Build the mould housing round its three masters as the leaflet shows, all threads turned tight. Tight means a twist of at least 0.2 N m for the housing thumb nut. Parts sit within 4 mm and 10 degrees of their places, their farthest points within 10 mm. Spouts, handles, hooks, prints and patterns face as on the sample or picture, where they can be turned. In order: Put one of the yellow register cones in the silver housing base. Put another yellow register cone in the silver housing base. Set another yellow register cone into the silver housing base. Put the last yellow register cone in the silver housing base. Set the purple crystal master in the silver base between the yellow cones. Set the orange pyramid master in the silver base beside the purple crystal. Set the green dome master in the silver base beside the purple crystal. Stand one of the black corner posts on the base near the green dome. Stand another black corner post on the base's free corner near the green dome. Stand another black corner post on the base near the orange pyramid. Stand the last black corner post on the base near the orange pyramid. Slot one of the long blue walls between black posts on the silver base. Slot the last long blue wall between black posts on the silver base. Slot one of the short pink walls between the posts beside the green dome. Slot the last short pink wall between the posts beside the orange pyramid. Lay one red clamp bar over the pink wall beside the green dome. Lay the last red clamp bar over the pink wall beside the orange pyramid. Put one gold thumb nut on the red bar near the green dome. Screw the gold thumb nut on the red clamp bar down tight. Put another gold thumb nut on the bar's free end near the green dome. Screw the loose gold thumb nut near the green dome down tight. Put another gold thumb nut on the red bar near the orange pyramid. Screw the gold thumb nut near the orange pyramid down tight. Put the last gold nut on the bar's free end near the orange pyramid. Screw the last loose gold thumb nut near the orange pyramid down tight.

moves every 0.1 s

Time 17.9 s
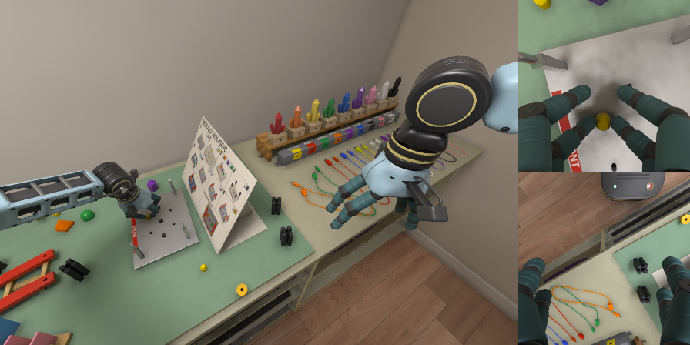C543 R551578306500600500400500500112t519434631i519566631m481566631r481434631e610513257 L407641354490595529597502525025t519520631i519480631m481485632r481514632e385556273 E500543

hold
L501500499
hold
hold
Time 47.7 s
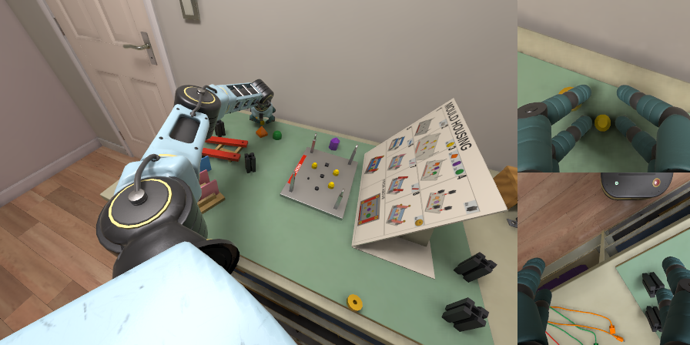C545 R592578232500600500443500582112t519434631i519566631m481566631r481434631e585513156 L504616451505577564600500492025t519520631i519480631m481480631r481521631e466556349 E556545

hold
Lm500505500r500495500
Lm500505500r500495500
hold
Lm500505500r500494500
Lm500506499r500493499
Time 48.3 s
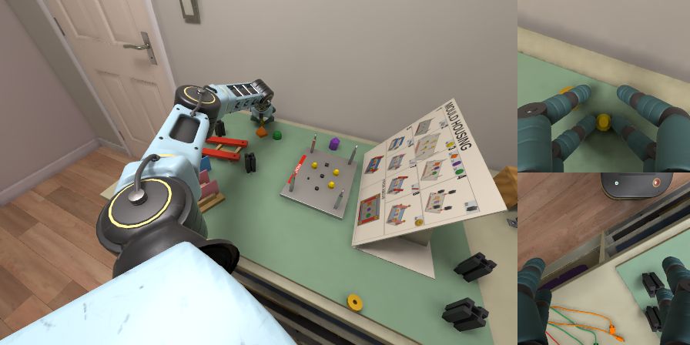C545 R592578232500600500443500582112t519434631i519566631m481566631r481434631e585513156 L504616451505577564600500492025t519520631i519480631m481485632r481516632e466556349 E556545

Lm500507498r500492498
Lm500509497r500491497
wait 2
L499493499
L499485499
L500474499
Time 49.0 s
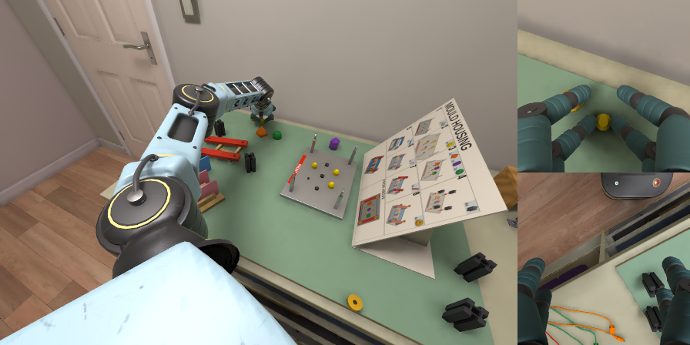C545 R592578232500600500443500582112t519434631i519566631m481566631r481434631e585513156 L504614451505577564600500491025t519520631i519480631m481485632r481514632e466555349 E556545

L500467499
L500468499e499486499
L500474498e499490500
L499484498e500494501
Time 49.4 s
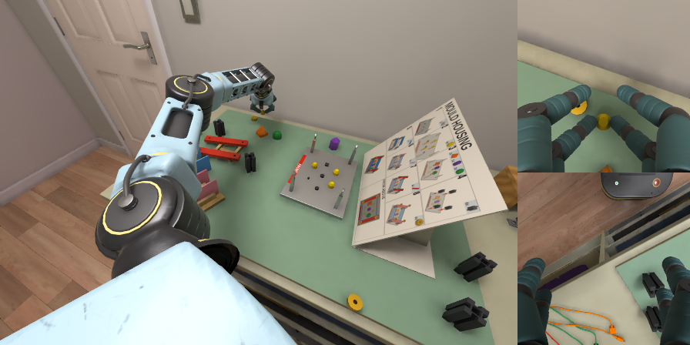C545 R592577232500600500443500582112t519434631i519566631m481566631r481434631e585512156 L504603451505577564600500491025t519520631i519480631m481485632r481514632e464551349 E556545

hold
hold
hold
L500499499
hold
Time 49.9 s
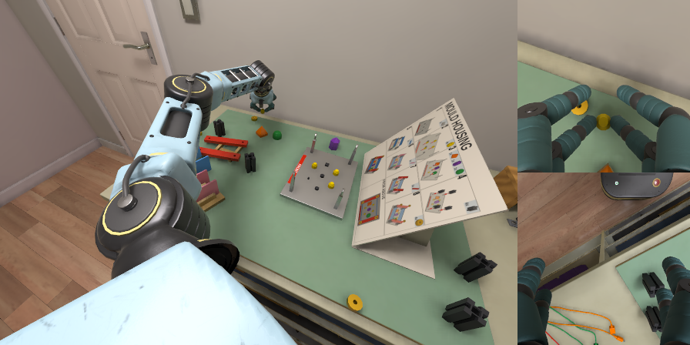C545 R592578232500600500443500582112t519434631i519566631m481566631r481434631e585513156 L504602451505577564600500492025t519520631i519480631m481485632r481514632e464550349 E556545

hold
hold
R500496499e500497501 L500494498e502496500
R500489499e500490501 L500487498e502489500
R499480498e500482501 L500479498e502481500
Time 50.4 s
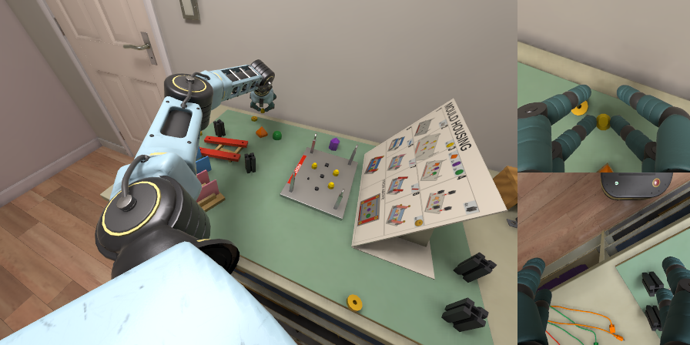C545 R592577232500600500443500582112t519434631i519566631m481566631r481434631e585512156 L504602451505577564600500492025t519520631i519480631m481485632r481514632e464550349 E556545

R499472498e500476500 L499472498e502476500
R499470498e500474500 L499469498e501474500
R500472499e500474501 L499471498e502475500
R500475499e500475501 L500474499e502476500
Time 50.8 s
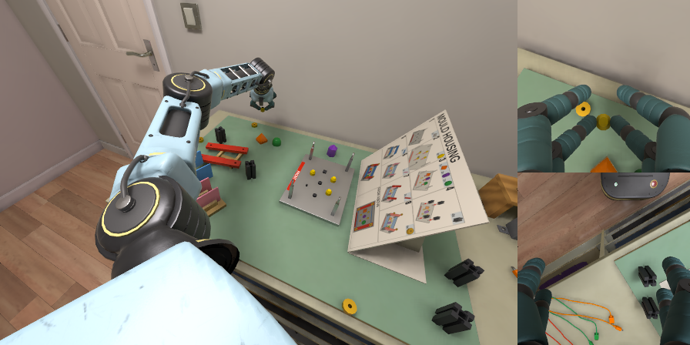C545 R592576231500600500443500582112t519434631i519566631m481566631r481434631e585511155 L504600451505577564600500492025t519520631i519480631m481485632r481514632e463548349 E556545

R500477499e500476501 L500476499e503477500
R500477498e501477501 L500476499e502478500
R500476498e501476501 L500475498e502477500
R499475498e501475501 L499474498e501476500
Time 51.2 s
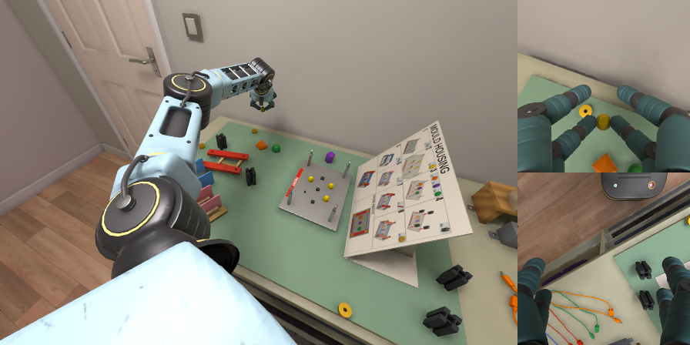C545 R592576231500600500443500582112t519434631i519566631m481566631r481434631e585512155 L504600451505577564600500492025t519520631i519480631m481485632r481514632e464550349 E556545

R499477498e501475501 L500475498e502475500
R499482498e502476502 L499480498e503477500
R500490499 L500488498
R500496499
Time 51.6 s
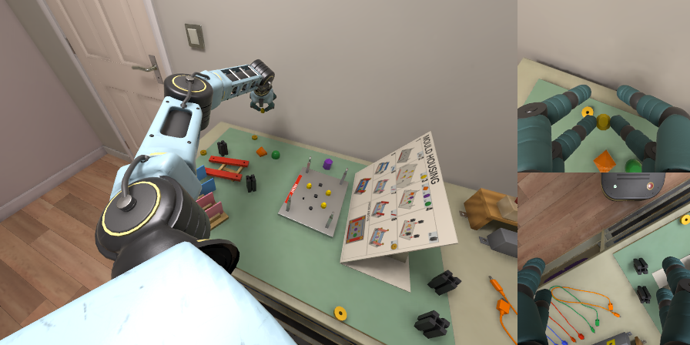C545 R592577231500600500443500582112t519434631i519566631m481566631r481434631e585513156 L504602451505577564600500492025t519520631i519480631m481485632r481514632e464550349 E556545

hold
hold
hold
L504501486500498500500
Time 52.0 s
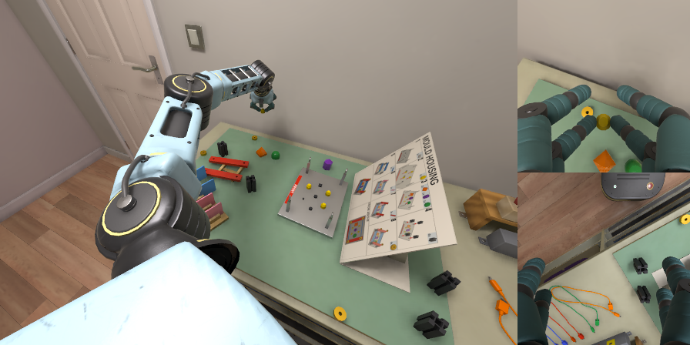C545 R592577232500600500443500582112t519434631i519566631m481566631r481434631e585513156 L504602451505577564600500492025t519520631i519480631m481485632r481514632e464550349 E556545

L510505472500496500500
L516509458500495499500
L519512449500494499500
L521514444500493500500
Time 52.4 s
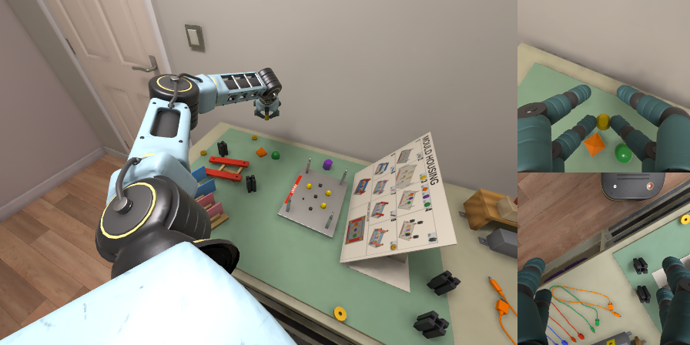C545 R592577232500600500443500582112t519434631i519566631m481566631r481434631e585513156 L509605439502576564600500497025t519520631i519480631m481485632r481514632e456550348 E556545

L522514443499492500500
L522515443499492500500
L522516444499492500500
L522516443499493500500e509498502
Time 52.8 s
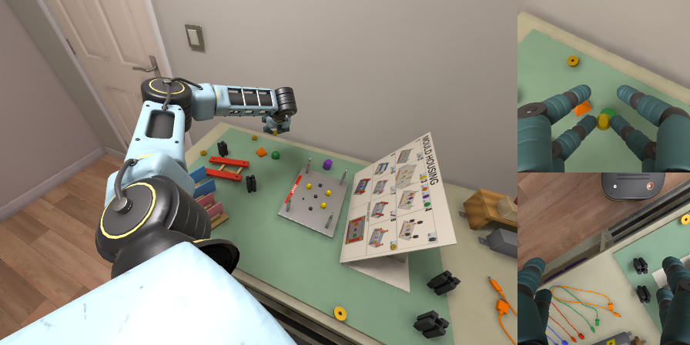C545 R592577232500600500443500582112t519434631i519566631m481566631r481434631e585513156 L517611419496576564600500507025t519520631i519480631m481485632r481514632e454551347 E556545

L522516443499493500500e514496503
L521517443499493500500
L522517444500492500500
L522518444499492500500
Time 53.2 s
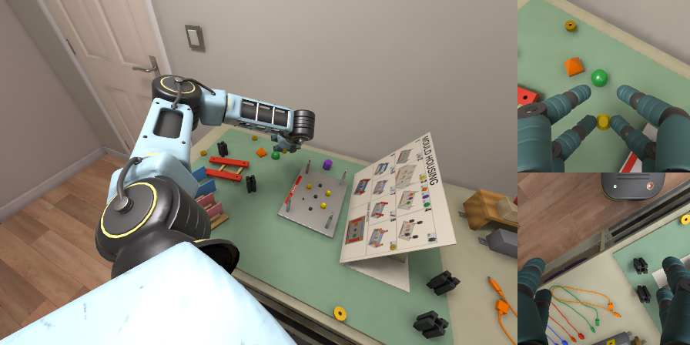C545 R592578232500600500443500582112t519434631i519566631m481566631r481434631e585513156 L525617399491576564599499515025t519520631i519480631m481485632r481514632e459550348 E556545

L522519444499492500500
L521520445499492500500
L521521445499493500500e540503501
L521523446499493500500e543504499
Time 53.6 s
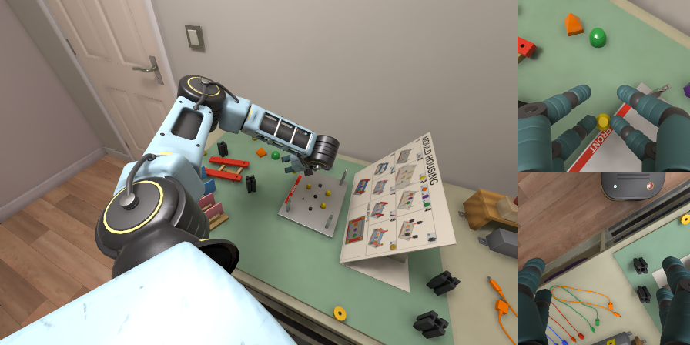C545 R592578232500600500443500582112t519434631i519566631m481566631r481434631e585513156 L533624380485577562597499525025t519520631i519480631m481485632r481514632e471551350 E556545

L520524449500493500500e544507497
L515524459500494500500e538509495
L510522471499495500500
L505514484499497500500
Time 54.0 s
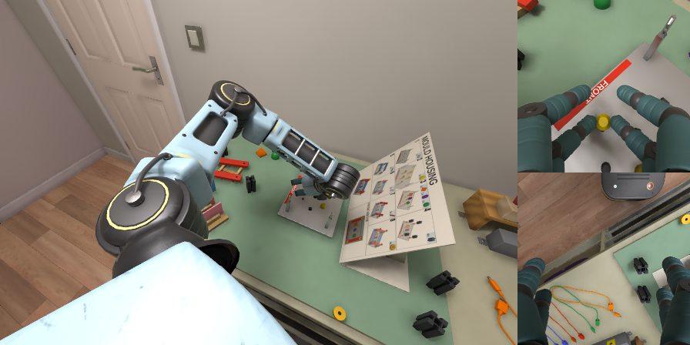C545 R592578232500600500443500582112t519434631i519566631m481566631r481434631e585513156 L538632366480576562595499531025t519520631i519480631m481485632r481514632e484554348 E556545

L501506493
hold
hold
hold
